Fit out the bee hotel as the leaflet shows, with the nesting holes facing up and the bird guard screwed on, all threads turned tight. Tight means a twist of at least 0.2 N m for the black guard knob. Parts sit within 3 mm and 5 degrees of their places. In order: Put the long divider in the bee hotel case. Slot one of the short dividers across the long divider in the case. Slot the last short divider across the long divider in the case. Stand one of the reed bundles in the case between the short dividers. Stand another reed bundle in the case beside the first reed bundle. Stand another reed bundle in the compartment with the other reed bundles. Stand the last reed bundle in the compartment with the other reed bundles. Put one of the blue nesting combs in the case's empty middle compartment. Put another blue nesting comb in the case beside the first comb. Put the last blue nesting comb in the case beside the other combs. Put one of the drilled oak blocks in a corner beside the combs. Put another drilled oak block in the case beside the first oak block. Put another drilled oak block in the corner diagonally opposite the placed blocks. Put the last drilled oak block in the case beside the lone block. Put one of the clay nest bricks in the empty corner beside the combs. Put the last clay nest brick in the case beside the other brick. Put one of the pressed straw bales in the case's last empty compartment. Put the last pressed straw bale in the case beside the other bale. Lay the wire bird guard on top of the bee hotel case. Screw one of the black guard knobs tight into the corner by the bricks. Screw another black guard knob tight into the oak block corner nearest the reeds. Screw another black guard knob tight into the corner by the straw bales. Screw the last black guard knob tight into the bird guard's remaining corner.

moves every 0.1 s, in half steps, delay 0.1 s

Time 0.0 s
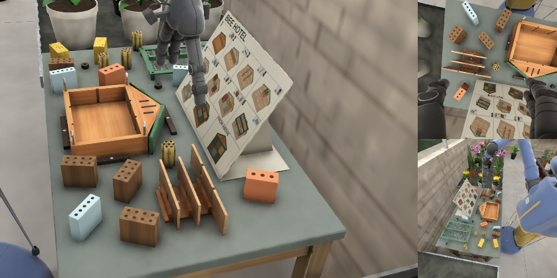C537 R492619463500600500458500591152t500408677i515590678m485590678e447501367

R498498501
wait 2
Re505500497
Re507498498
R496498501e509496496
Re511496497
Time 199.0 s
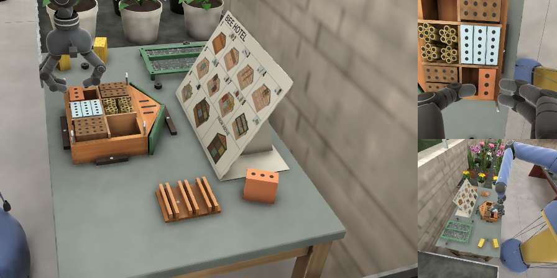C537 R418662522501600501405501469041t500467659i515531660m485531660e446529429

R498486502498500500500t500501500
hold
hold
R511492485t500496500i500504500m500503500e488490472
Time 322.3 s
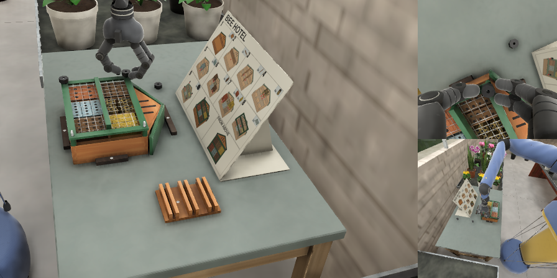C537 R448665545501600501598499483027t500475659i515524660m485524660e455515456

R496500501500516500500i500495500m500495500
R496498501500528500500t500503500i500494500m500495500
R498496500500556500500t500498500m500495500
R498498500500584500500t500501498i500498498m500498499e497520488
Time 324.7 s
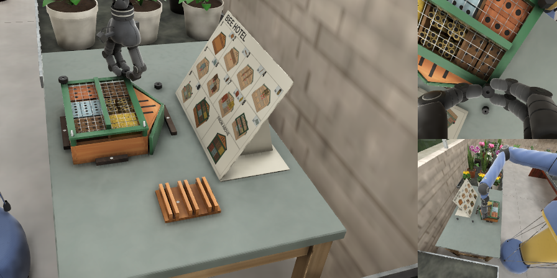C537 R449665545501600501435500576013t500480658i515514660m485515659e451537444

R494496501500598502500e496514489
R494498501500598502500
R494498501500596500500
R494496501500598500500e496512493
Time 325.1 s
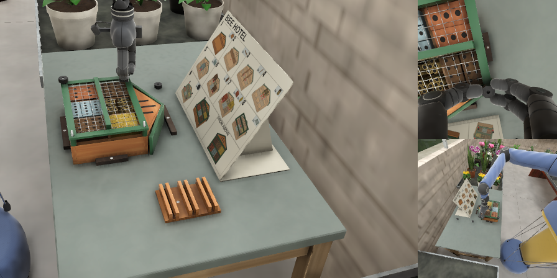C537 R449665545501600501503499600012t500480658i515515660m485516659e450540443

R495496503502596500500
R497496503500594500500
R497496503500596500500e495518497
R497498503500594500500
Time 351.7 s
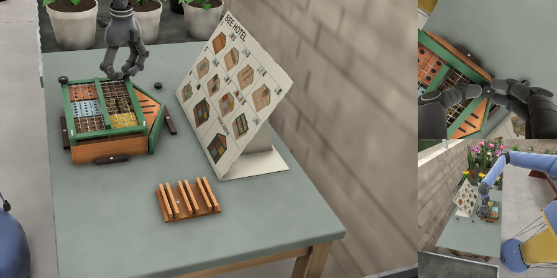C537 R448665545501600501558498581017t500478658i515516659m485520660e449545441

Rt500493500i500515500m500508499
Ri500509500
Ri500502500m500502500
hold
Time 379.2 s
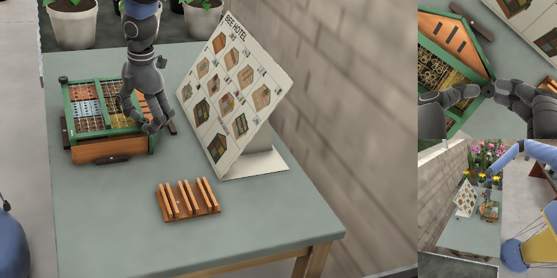C537 R469665485502600500579498439024t500476658i515522660m485522660e428523400

R497498503500528500500t500504500i500495500m500495500
R498496500500556500500t500498500i500499500m500499500
R498496500500580500500t500503497i500496497m500495497e502504502
R498498500500592500500t500510494i500492496m500491495
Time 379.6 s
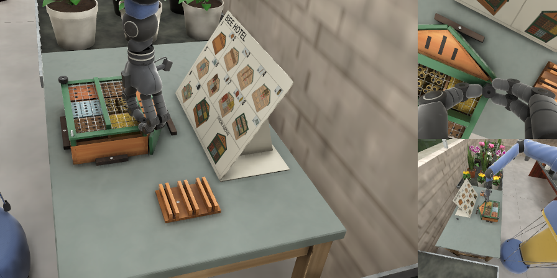C537 R469665486502600500557499418017t500479659i515518660m485518661e428524400

R498496502502594500500t500514492i500490494m500489494
R498496500502594500500t500512493
R498494500500594500500t500512494i500490496m500490496e500508500
R498494498500594500500
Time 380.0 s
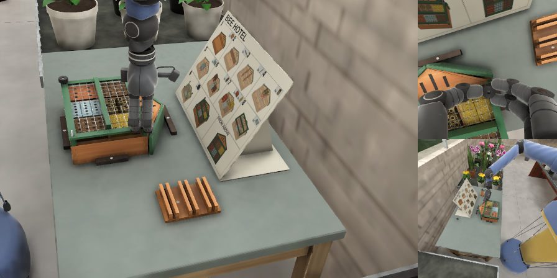C537 R469666486502600500490500400012t500482657i515516659m485516659e427526399

R496494501502596500500t500511495i500491497e497504497
R496496499502598500500t500510495i500492497m500492496
R496496499502598500500t500509496i500493497m500493497
R496496499502598500500t500508496i500494497
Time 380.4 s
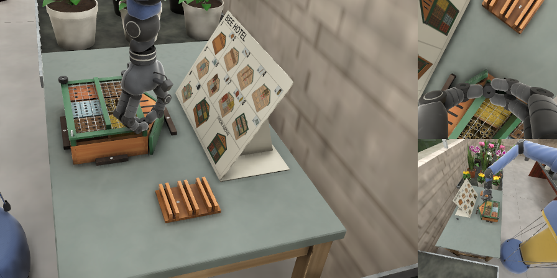C537 R470666486502600500427501432012t500481658i515516660m485516660e427527399

R496496501500598500500t500507496m500495497e500506500
R494496501500598500500i500495498m500495497
R494496501502598500500t500507496
R494496501502598500500i500496498m500495498e494508493
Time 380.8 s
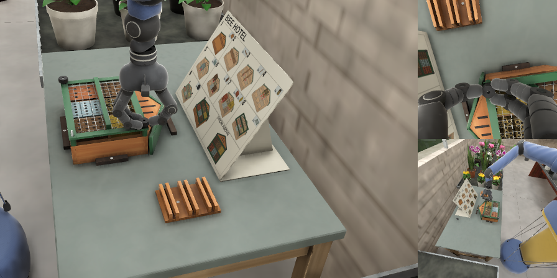C537 R470665485501600500400501499013t500481658i515516660m485516660e426529398

R494496501502596500500
R494496501500596500500
R494496501500596502500e497506497
R495496503502594500500
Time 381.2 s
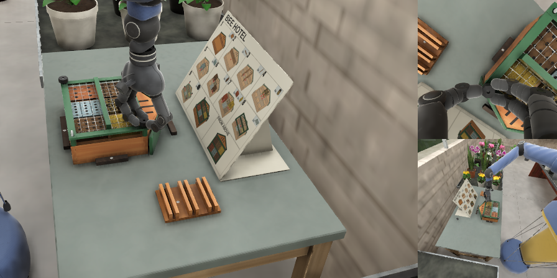C537 R470666485501600500425501566013t500480658i515516660m485516660e425531397

R495496503502594500500
R495496503500594500500e497508497
R495496503500594500500
R495496503500594500500e497506497
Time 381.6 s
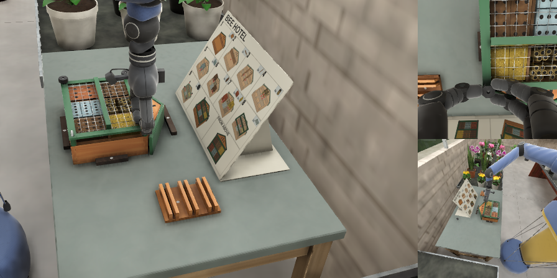C537 R469666485501600500485500599013t500480658i515516660m485516660e425532396

R495496503502594500500
R497494503502594500500e498504498
R497494505502594500500
R497496505500596500500
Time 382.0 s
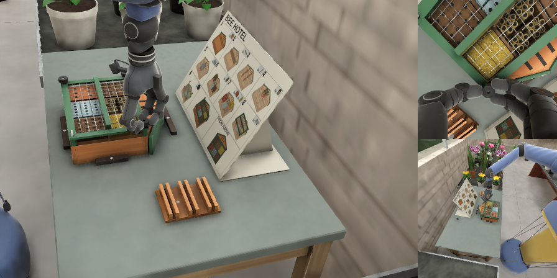C537 R469666485502600501554499584013t500481658i515516660m485516660e424533396

R497496505500594500500
R497494505502594500500e500504502
R497494503502596500500
R498496502500594500500
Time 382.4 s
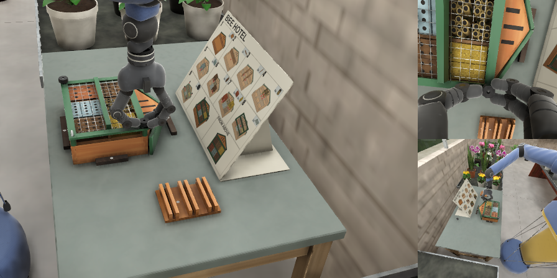C537 R469666485502600501596498529013t500481658i515516660m485516660e424534396

R498496502500592500500
R498494502500562500500
R498494502500524500500
hold
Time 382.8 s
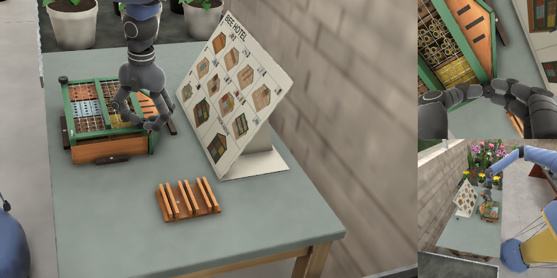C537 R469666485502600500597498475013t500481658i515516660m485516660e423536396

hold
R498494500500496498500t500504498i500497499m500497498e500492498
R498492500500490500500t500501500i500499500m500499500
R498492502500472500500t500499500i500501500m500501500
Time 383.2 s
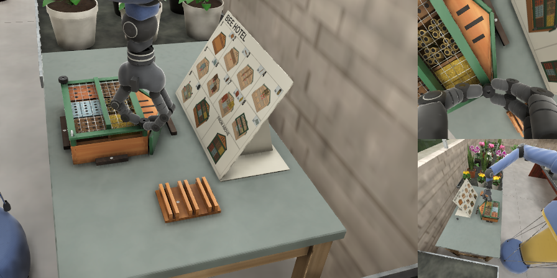C537 R469665485502600500597498477013t500480658i515516660m485516660e424535396

R498494500500454500500t500498500i500502500m500503500
R498496500500430500500t500497499i500504499m500504499
R498496500498412500500t500495500i500506500m500507500
R496496501498404498500t500495500m500506500e502494502
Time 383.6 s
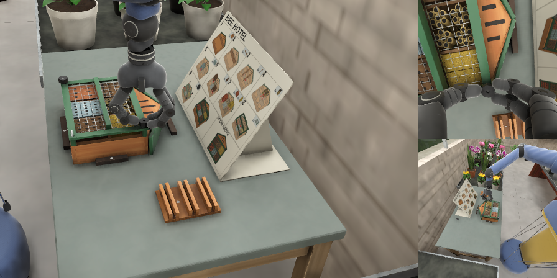C537 R469665485502600500598498518020t500477659i515519660m485519660e423535395

R496498501500404498500i500504500m500504500
R498498498500402500500t500500499
R498496498498404500500t500501500e505490505
R498496500498404500500
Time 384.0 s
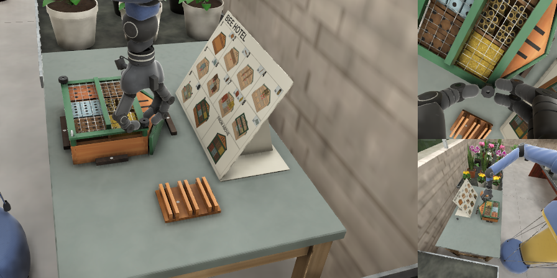C537 R469665485502600501562498579028t500474658i515524660m485524660e423534395

R498496502498404500500
R498498500498404500500
R498496500500404498500
R496496501500402498500e503492503
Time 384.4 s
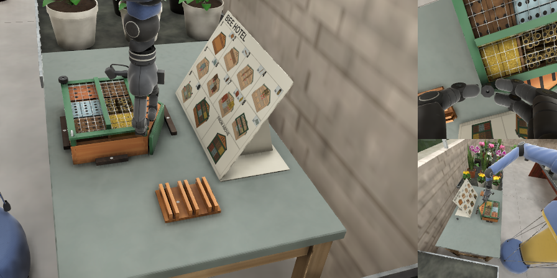C537 R469665485501600500494500600027t500474659i515524660m485524660e425532396

R496496501498404500500
R498496502498404500500
R498498502498404498500
R498498502500404498500e502492502
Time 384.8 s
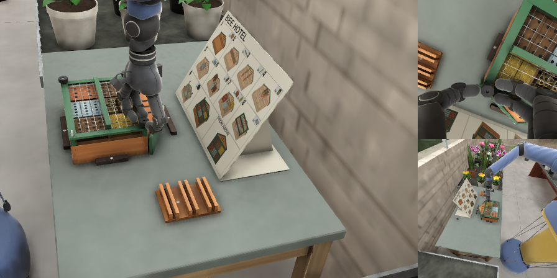C537 R469665485501600500429501571027t500474659i515524660m485524660e425531397

R497496503500402500500
R498496502498404500500
R497496503498404498500
R497496503500404498500e503492503
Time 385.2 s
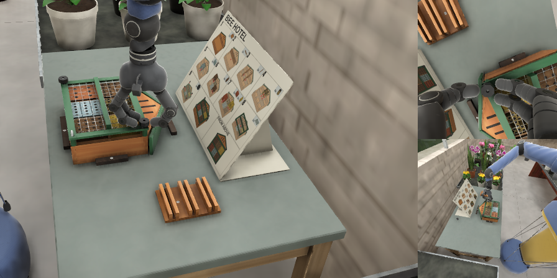C537 R470665485501600500400501506027t500474659i515524660m485524660e426530398

R496496501500404500500
R498496502500404500500
R496498501498404500500e502496502
R496496501498404498500
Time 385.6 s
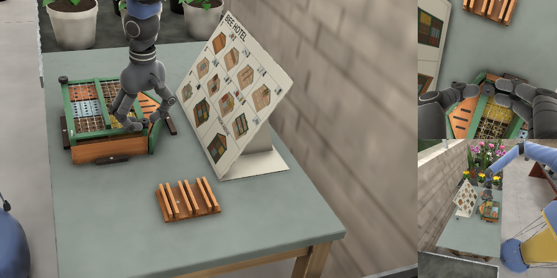C537 R469665486501600500422501438027t500474659i515524660m485524660e426528398

R497496503500404498500e503492503
R496498501500404500500
R496496501500404500500
R496496501498404500500e502494502
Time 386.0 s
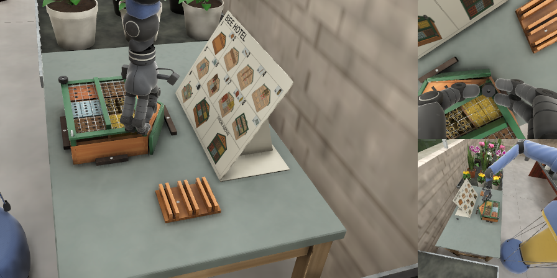C537 R469665486501600500483500402027t500474659i515524660m485524660e427526399

R496496501498402498500
R498496502500404498500e503492503
R496498501500404500500
R498496500498406500500
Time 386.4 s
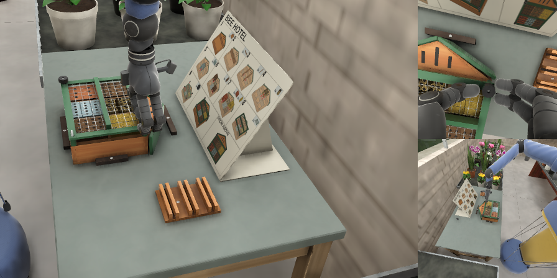C537 R469665486502600500553499415027t500474659i515524660m485524660e428525400

R496498499498438500500e505492503
R498496500500474500500
R498496502
hold
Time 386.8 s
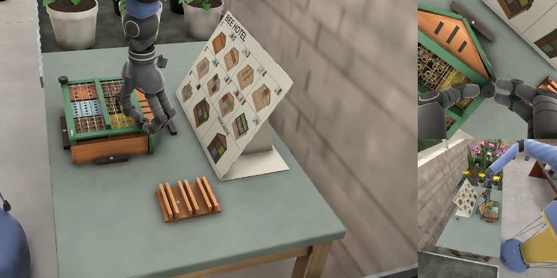C537 R469665486501600500581499441027t500474659i515524660m485524660e428523400

Rt500503500i500498500m500497500
R498496500500502500500t500505500i500495500m500495500
R496498501500504500500t500505500m500495500
R496498501500512498500t500504500i500495500m500495500
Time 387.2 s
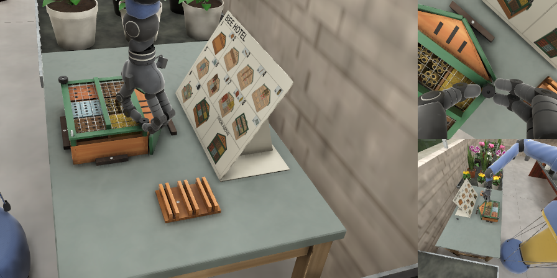C537 R469665486501600500580499440021t500478659i515521660m485521660e428523400

R498498500500524498500t500498500i500495500m500495500
R498498500500550500500t500499499i500499499m500499499
R498496502502578500500t500506496i500496497m500495497
R498496502502590500500t500512493i500492495m500491494e497510497
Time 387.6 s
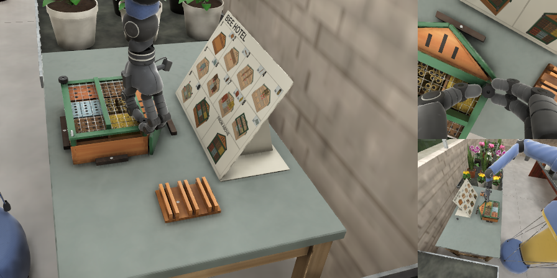C537 R469665486502600500560499420017t500478658i515517660m485518660e428524400

R496496501500594500500t500514493i500490495m500489494
R498496500500594500500t500511494
R498494498502594500500t500512494i500490496m500489495e498506498
R496494499502594500500t500512495m500489496
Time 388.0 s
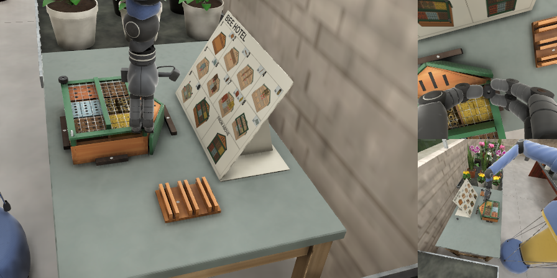C537 R470666486502600500494500400012t500481657i515515658m485516659e428526400

R496496499502596500500t500511495i500491497m500490497
R496496499502596500500t500510495i500492497m500491496
R496496499500594500500t500509495i500493497m500492496e497510497
R496496499500594500500i500494497m500493496
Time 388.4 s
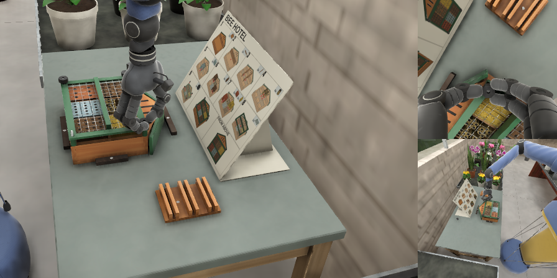C537 R470665485502600500430501429012t500481658i515515659m485515660e426528398

R494496501502594500500t500508496i500495498m500494497e498508498
R494496501502594500500
R494496501502594500500t500508496i500496498m500495497
R494496501500594500500e500506500
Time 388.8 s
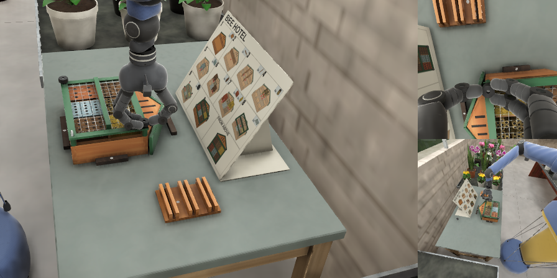C537 R470665485502600500400502492012t500480658i515515659m485515660e426529398

R494496501500594500500t500507496
R494496501502594500500
R494496501502594500500e498506498
R494496501502596500500
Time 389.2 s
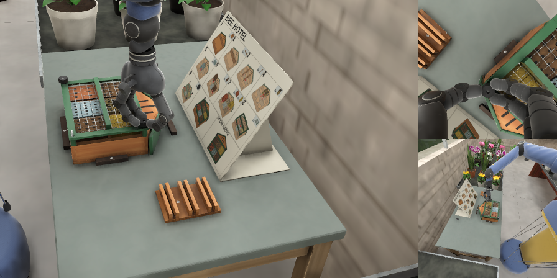C537 R470665485502600500419501558013t500480658i515515659m485516660e425531397

R495496503500596500500
R495496503500594500500
R495496503502592500500e498506498
R495496503502594500500
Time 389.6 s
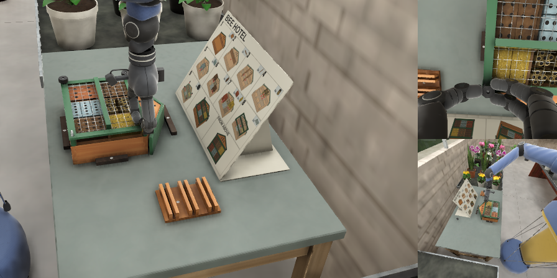C537 R469666485502600500477501597013t500480658i515515659m485516660e425532397

R495496503502596500500
R495496503502594500500e498506498
R497496503500594500500
R497496505500594500500
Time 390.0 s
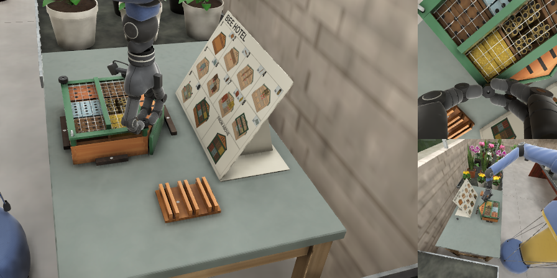C537 R469666485502600500546499589013t500480658i515515659m485516660e424533396

R497494505502594500500
R497494503502594500500e498506498
R497496503500594500500
R498496502500594500500
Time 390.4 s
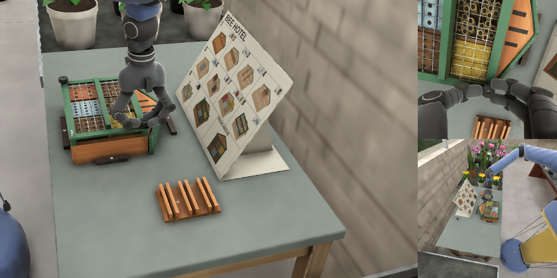C537 R469666485502600500593498537013t500480658i515515659m485516660e424534396

R498494502502594500500e498504498
R498494502502580500500
R498496502500544500500
hold
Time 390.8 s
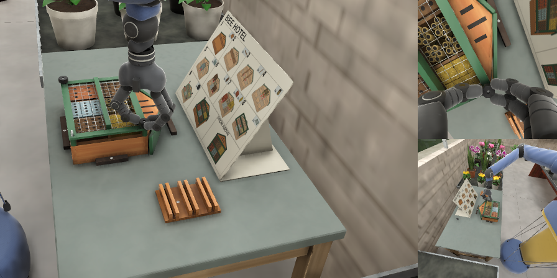C537 R469666486501600500597499477013t500480658i515515659m485516660e424535396

hold
R498494500500496498500t500507497m500495498
R498492500500490498500t500503499i500498499m500498499
R498492500500474500500t500499500i500501500m500501500
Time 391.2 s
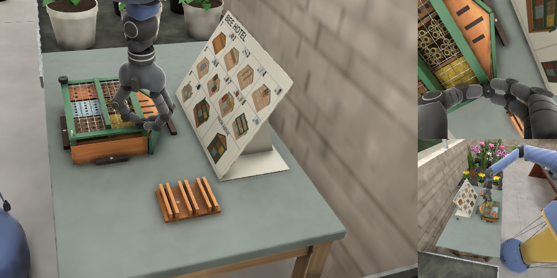C537 R469666486502600500597498477013t500480658i515515659m485516660e424536396

R498494500500454500500t500498500i500502500m500502500
R498494500498430500500t500497499i500503499m500503499e502496502
R496496501498412500500t500496500i500504500m500504500
R496498501498406500500t500495500i500506500m500506500e502490500
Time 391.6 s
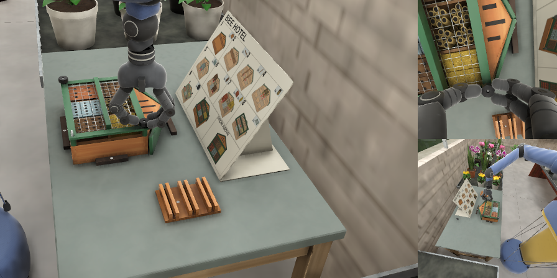C537 R469665485502600500598498518019t500477658i515518659m485518660e424535396

R496498499500404500500m500506501
R498496500500404500500t500499500m500503500
R496498501498402500500t500501500
R496498501498404498500i500501501e502494502
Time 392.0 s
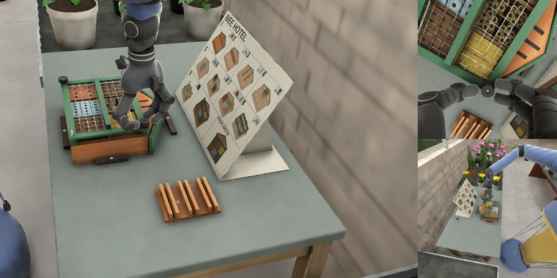C537 R469665485502600500562499579028t500473658i515523659m485524660e424534396

R498496500498404498500
R498496500498404500500
R498496500500404500500e503494503
R498496500500404500500
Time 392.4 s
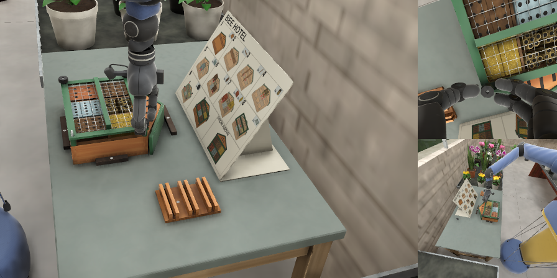C537 R469665485501600500494500600027t500474658i515524660m485524660e425533397

R498496500500402498500
R498498500498402498500
R498498500498404500500e505494505
R498496502498406500500
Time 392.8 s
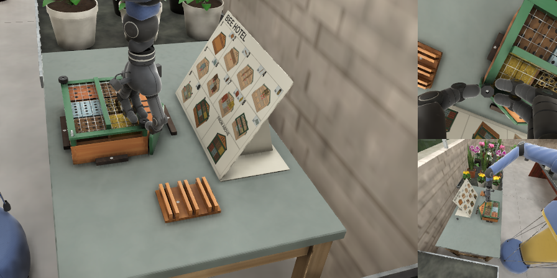C537 R469665485502600500429501570027t500474658i515524660m485524660e425531397

R498496502498404498500
R497498503500402498500e506490507
R497498503500404500500
R498496502500404500500
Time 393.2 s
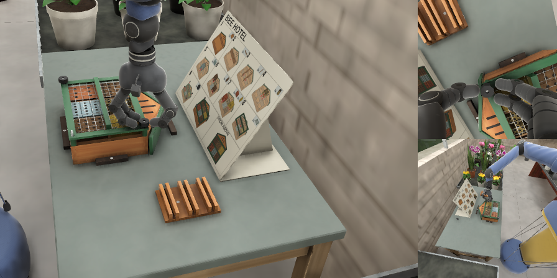C537 R469665485502600500400502506027t500474658i515524660m485524660e426529398

R497496503498404500500
R497496503498404498500
R497496503500402498500e503494503
R496498501500404500500
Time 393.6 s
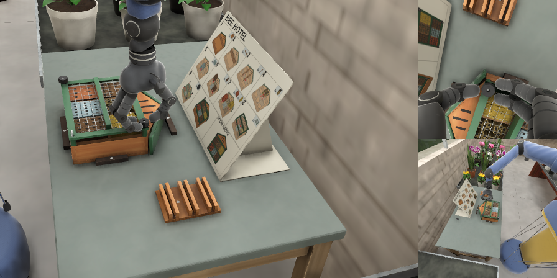C537 R469665486502600500422501438027t500474658i515524660m485524660e427528399

R496496501498404500500
R496498501498404498500e502492502
R496498501500404498500
R496496501500404500500
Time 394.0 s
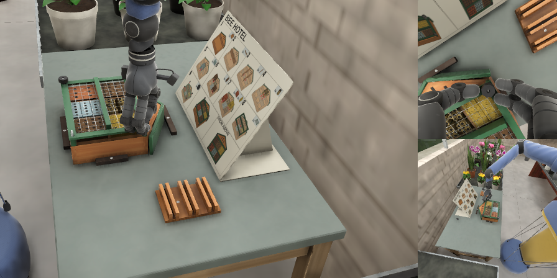C537 R469665486502600500483500402027t500474658i515524660m485524660e427526399

R496496501498404500500e502494502
R498496500498404500500
R498496500500412500500e503492503
R496498501500448500500
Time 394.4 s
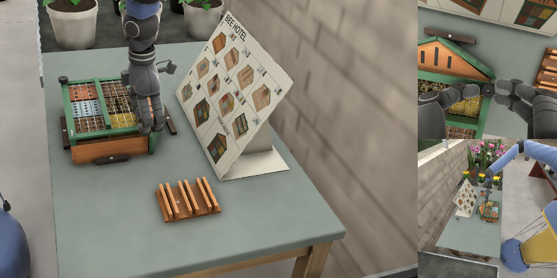C537 R469665486501600500552499415027t500474658i515524660m485524660e428525400

hold
hold
hold
Rt500505500i500495499m500495500
R498498500500506498500t500504500i500496499m500496500
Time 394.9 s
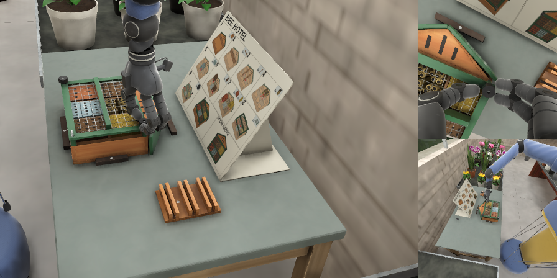C537 R469665486501600500564499423027t500474658i515524660m485524660e428524400

R498498500500516498500t500504499m500497499
R496498501500528500500t500501500i500497500m500497500
R496496501500554500500t500503500i500496500m500495500
R498496502502580500500t500498501i500496501
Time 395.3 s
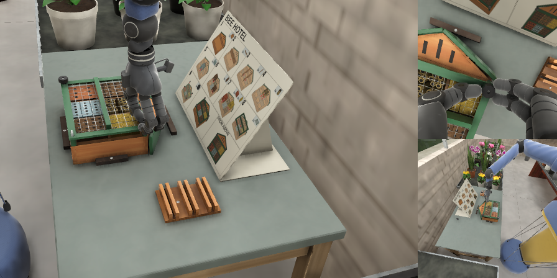C537 R469666486502600500555499416019t500479658i515520660m485520659e428525400

R498496500502594500500i500501500m500499500e500504500
R498498500502596500500t500505498i500496498m500496498
R498498502500594500500t500513494i500492496m500493496
R498496500500594502500t500516491i500488493m500488493
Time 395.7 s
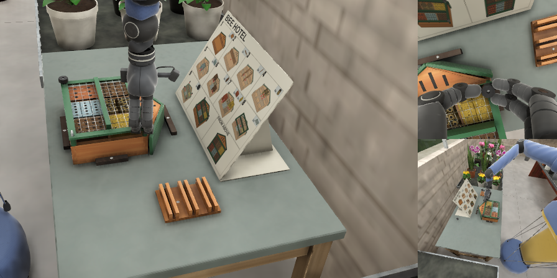C537 R469666486502600500492500400017t500478658i515518660m485517660e427526399

R498496500502594500500t500514492i500488494m500489494
R498496498502594500500t500514492i500487494m500488494e498504498
R496494499500596500500t500514493i500488495
R496494501500596500500m500489495
